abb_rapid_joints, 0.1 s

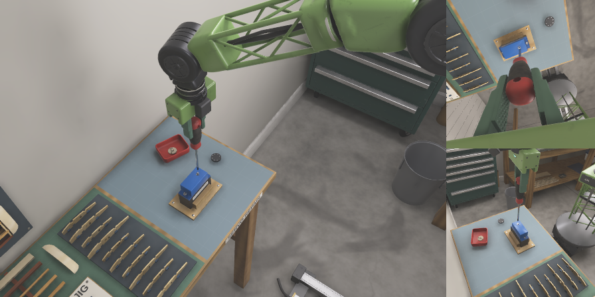R joints 2 34 86 -1 59 19, 909 -28 1131, 1 -2 -100, -34 -94 1, 31. Torso joints 641. Base. Camera 599 541 1886, 24 -57 -79, -93 -37 -1
MoveAbsJ [1.6,34.3,86.2,-1.1,59.1,18.6], vmax, fine, tool0;
g_MoveTo 30.7;
Set_torso [641.0];
Set_base [0.0,0.0,0.0];

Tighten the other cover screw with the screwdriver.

MoveAbsJ [1.1,34.3,86.0,-0.9,58.9,-0.4], vmax, fine, tool0;
g_MoveTo 1.4;
Set_base [-0.1,0.1,0.0];
